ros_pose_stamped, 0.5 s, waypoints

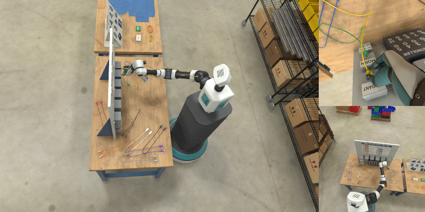R 509 -635 269, 38 -85 -37, 18 46 -87, 2, tips 17 34 124, 17 57 125, 7 45 62, -10 43 56, -22 42 51. Base. Camera 972 517 1968, -30 -35 -88, -88 45 12
pose: {position: {x: 0.5090, y: -0.6350, z: 0.2685}, orientation: {x: -0.025, y: 0.827, z: -0.518, w: 0.217}}
gripper: {position: 0.0017}
thumb: {thumb_x: 0.0166, thumb_y: 0.0344, thumb_z: 0.1240}
index: {index_x: 0.0168, index_y: 0.0574, index_z: 0.1251}
middle: {middle_x: 0.0066, middle_y: 0.0447, middle_z: 0.0624}
ring: {ring_x: -0.0100, ring_y: 0.0429, ring_z: 0.0559}
little: {little_x: -0.0220, little_y: 0.0415, little_z: 0.0511}
base: {forward: 0.0000, left: 0.0000, turn_left: 0.000}

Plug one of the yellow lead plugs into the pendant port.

pose: {position: {x: 0.5191, y: -0.6421, z: 0.2716}, orientation: {x: -0.024, y: 0.826, z: -0.518, w: 0.221}}
gripper: {position: 0.0006}
thumb: {thumb_x: 0.0191, thumb_y: 0.0685, thumb_z: 0.1076}
index: {index_x: 0.0234, index_y: 0.0232, index_z: 0.1052}
middle: {middle_x: 0.0066, middle_y: 0.0448, middle_z: 0.0623}
ring: {ring_x: -0.0100, ring_y: 0.0430, ring_z: 0.0555}
little: {little_x: -0.0215, little_y: 0.0421, little_z: 0.0514}
base: {forward: -0.0001, left: 0.0000, turn_left: 0.000}
